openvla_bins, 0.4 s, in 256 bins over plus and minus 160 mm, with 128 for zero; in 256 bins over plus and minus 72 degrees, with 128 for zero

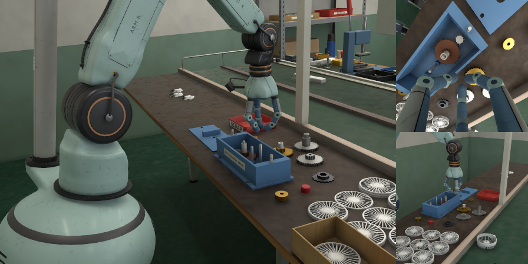R 181 -16 1113, 7 94 33, 80 -25 54, 15, tips 0 -18 145, 12 7 144, -13 8 144. Camera 466, -7 -94 -33

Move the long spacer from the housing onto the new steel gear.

92 132 115 126 107 120 45 128 126 130 132 130 130 124 130 131
